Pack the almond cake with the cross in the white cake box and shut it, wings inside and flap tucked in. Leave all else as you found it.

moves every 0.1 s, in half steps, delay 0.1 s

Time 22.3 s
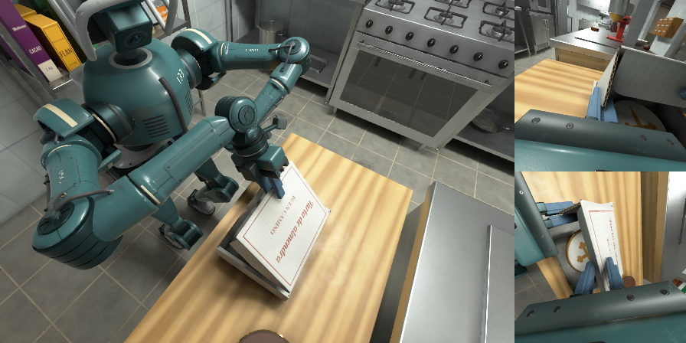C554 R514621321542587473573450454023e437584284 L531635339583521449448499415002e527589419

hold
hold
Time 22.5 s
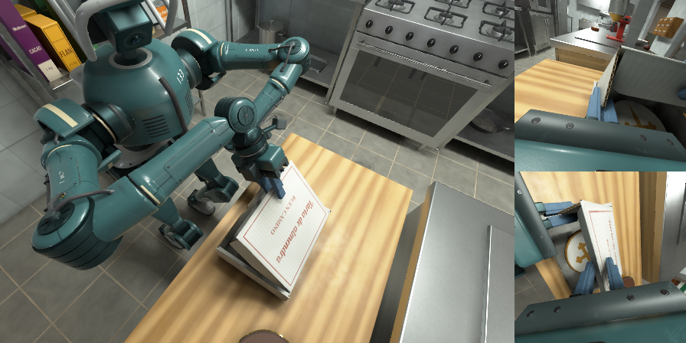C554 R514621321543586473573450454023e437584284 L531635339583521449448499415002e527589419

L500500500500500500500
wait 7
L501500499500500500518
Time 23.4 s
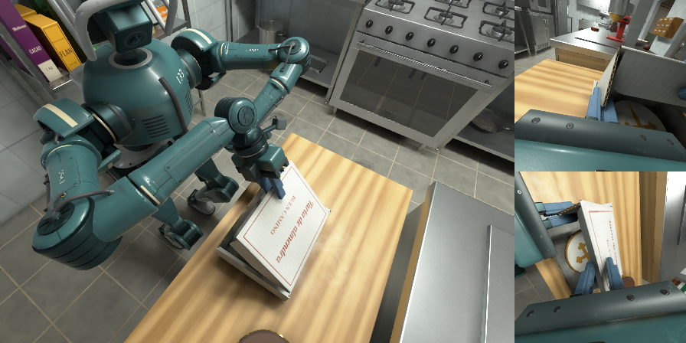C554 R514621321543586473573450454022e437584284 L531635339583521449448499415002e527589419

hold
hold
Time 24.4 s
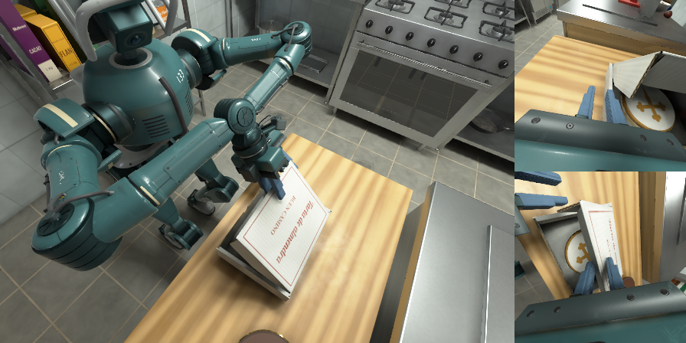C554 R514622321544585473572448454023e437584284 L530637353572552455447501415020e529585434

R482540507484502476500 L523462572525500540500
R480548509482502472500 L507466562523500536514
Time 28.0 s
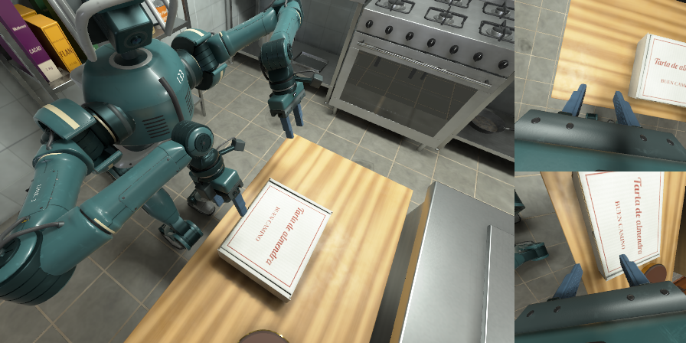C554 R485633317531593481579464450068e420590274 L529622378535591478446501416050e523576463

R439478445499500499500
R447480449
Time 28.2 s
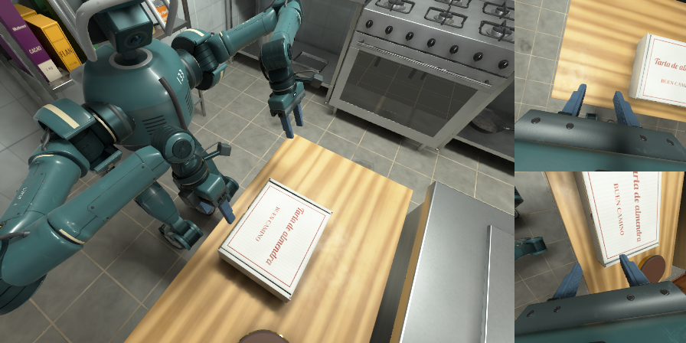C554 R479631311532593481578463450068e411591271 L529622378535591478446500416050e523576463

R458486460497500500500
R478492479
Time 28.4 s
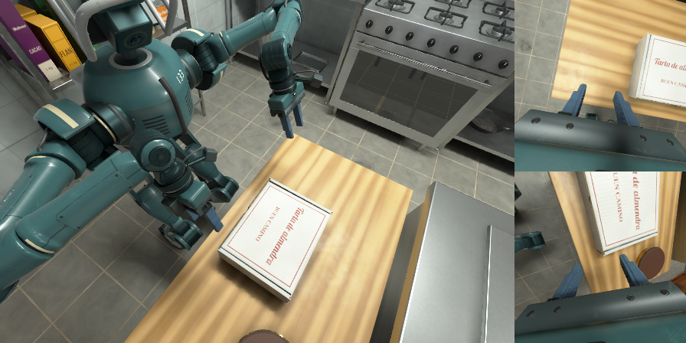C554 R473629305532593481578463450068e401592269 L529622378535591478446501416050e523576463

hold
R500500500
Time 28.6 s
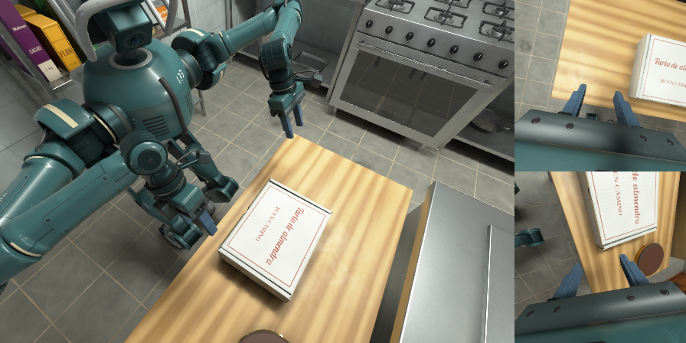C554 R471628304532593480578462450068e397593269 L529622378535591478446501416050e523576463

hold
hold
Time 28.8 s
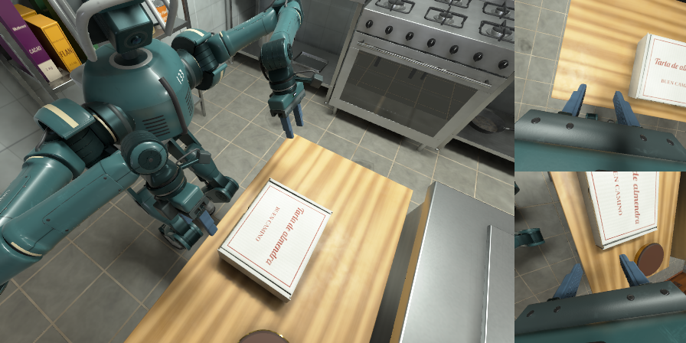C554 R471628304532593480578462450068e397593269 L530622378535591478446501416050e523576463

hold
hold
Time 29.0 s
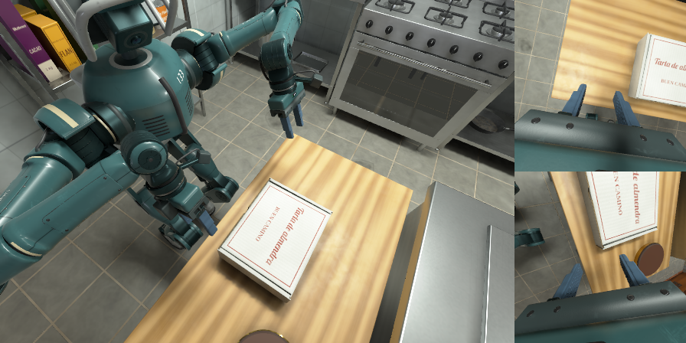C554 R471628304532593480578462450068e397593269 L529622378535591478446501416050e523576463

hold
hold
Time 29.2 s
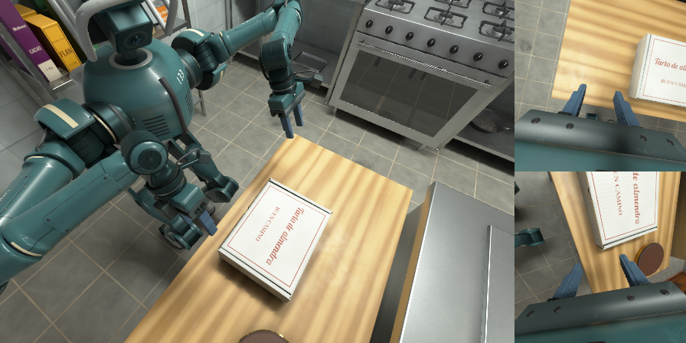C554 R471628304532593480578462450068e397593269 L529622378535591478446501416050e523576463

done
